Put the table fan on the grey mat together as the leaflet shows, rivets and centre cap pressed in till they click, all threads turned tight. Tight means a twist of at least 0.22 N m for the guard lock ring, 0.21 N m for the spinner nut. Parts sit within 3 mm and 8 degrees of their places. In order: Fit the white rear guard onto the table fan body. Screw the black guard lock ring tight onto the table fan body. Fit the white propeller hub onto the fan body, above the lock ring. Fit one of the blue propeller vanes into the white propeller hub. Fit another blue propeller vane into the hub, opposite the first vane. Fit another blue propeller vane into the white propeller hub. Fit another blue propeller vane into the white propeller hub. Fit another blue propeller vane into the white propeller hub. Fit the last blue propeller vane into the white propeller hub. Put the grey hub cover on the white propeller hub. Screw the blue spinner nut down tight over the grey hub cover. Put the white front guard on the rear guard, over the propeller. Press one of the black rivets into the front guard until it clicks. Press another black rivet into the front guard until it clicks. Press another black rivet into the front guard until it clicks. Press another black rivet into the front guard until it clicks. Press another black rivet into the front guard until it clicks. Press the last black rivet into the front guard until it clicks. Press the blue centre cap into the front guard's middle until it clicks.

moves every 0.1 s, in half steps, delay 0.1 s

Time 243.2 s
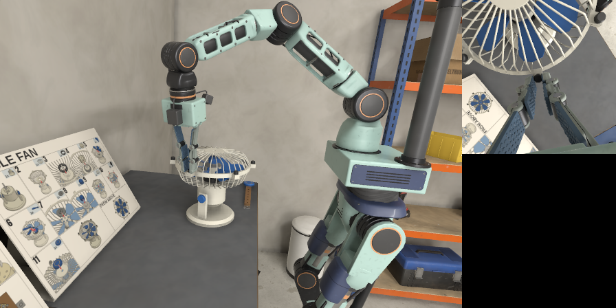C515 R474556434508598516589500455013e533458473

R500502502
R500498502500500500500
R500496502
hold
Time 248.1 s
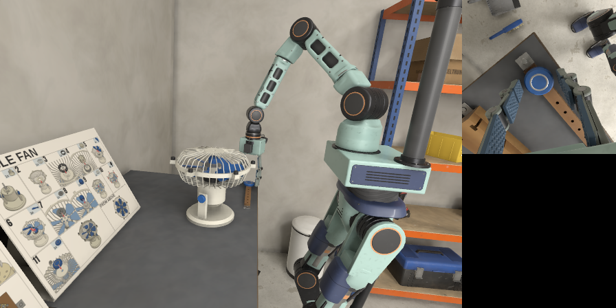C515 R526602536500600500589500454060e565454533

R500500500500500500460
R502500500500500500460
R502500500500500500460
R500500500500500500460
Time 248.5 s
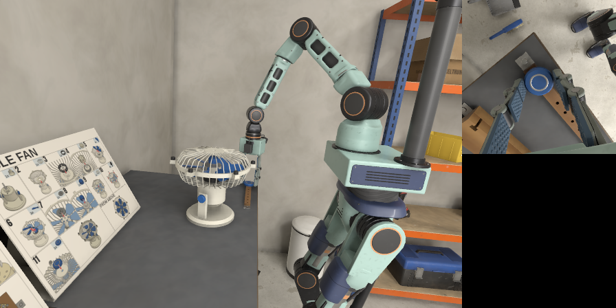C515 R526602536500600500589500455047e565454533

R500500500500500500490
R500500500500500500490
R500500500500500500490
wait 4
R500486500
R500468498
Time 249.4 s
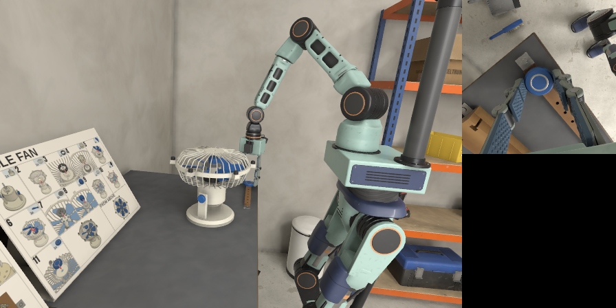C515 R526601536500600500589500454046e565454533

R497442490
R491422481
R482408459e542448463
R474406437498498498500
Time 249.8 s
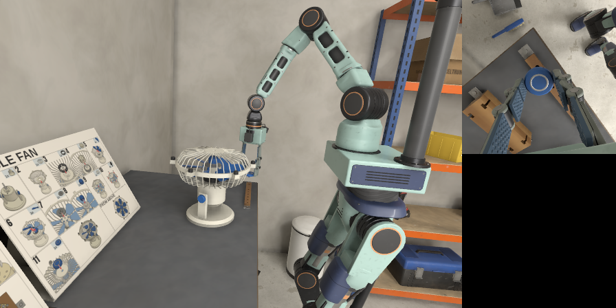C515 R524587533500600501589501454046e571446528

R468410428
R463412420498498500500
R459414420498498500500
R457416422e511474453
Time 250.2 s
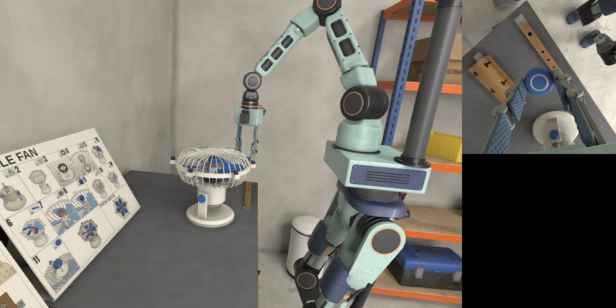C515 R517567517500600501590501456046e578435515

R453416421498498498500e508480457
R453422419e500484460
R449428411500498500500e490490465
R446440405e478498473
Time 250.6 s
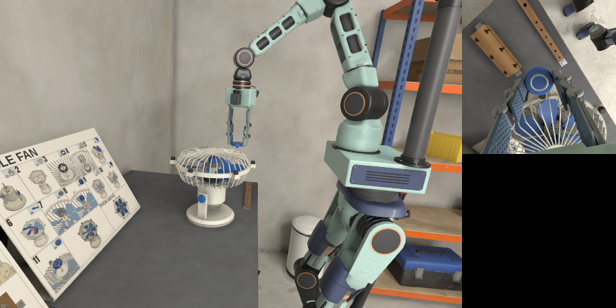C515 R507549499500600500590500457046e579429505

R444460399498498500500e461508480
R446480397498498500500e447516485
R450498401e441522487
R459508412
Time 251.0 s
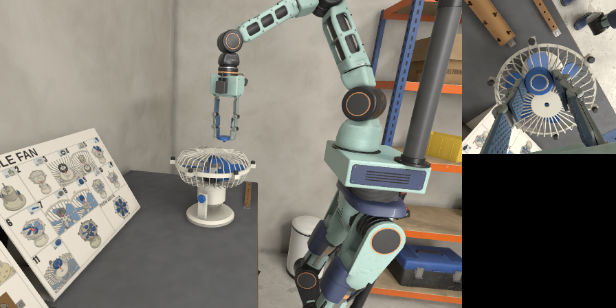C515 R495541476501600501591500458046e571431500

R470510436
R482510461
R491506484
hold
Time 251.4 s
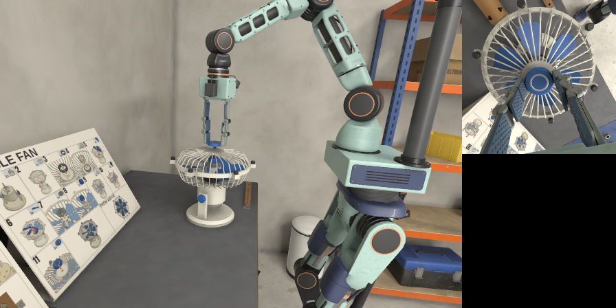C515 R489543464500600500591500458046e561435497

R500500500500498500500
hold
hold
R500504500
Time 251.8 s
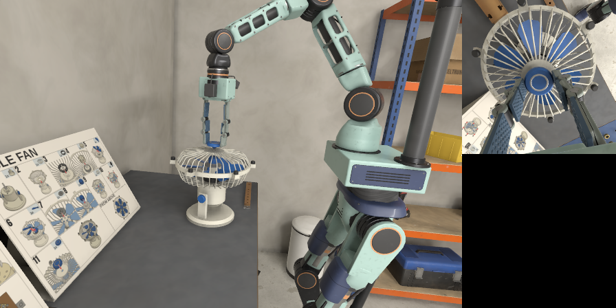C515 R489544464500600500591500459046e561435496

R500508502
R500512502
R500514500
R500510498
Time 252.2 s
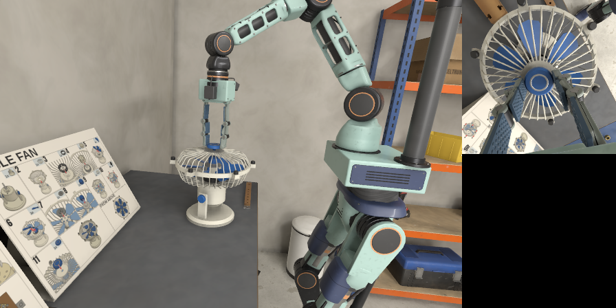C515 R489545464500600500591500459046e560435497

R500506500
hold
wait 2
R500502500
R500506500
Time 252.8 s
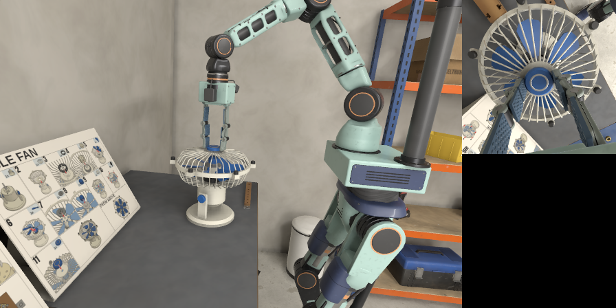C515 R489547464500600500591500459046e560436497

R500512500
R500514500
R500518500
R500518500
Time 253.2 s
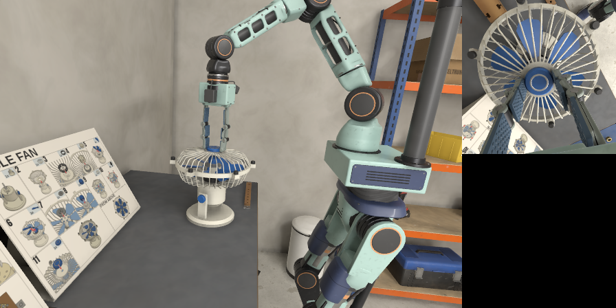C515 R489548464500600500591500459046e559436497

hold
hold
R500514500
R500508500
R500502500
